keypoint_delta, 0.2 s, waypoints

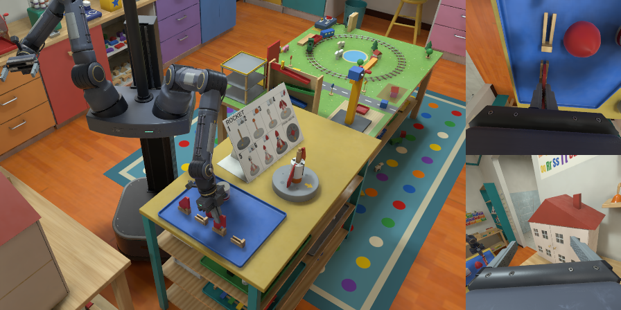R -859 898 1532, 13 7 -99, -99 10 -13, 110. L -48 1247 1086, 27 94 -20, 60 0 80, 5. Base. Camera 1328, 0 65 76, 100 0 0

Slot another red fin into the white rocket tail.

R500500500500500500500500500 L508471509497500496503500504 B500500500
